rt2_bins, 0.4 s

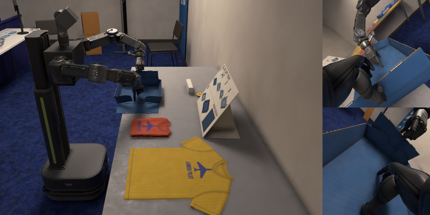R 496 -64 11, 1 1 -100, 17 99 1, 59, tips 14 -10 102, 13 86 105, 5 37 63, -8 34 56, -18 33 50. L 498 108 107, 0 -14 -99, -1 99 -14, 28, tips 14 -11 91, 13 -67 91, 5 -37 62, -8 -34 56, -18 -33 50. Base. Camera 628 -1746 808, 2 89 -46, 100 -2 1

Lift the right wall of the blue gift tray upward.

0 128 128 128 128 128 128 118 128 128 128 128 128 128 128 128 128 128 128 128 128 128 128 128 120 128 128 128 128 170 128 128 128 128 128 128 128 128 128 128 128 128 128 128 128 128 128 128
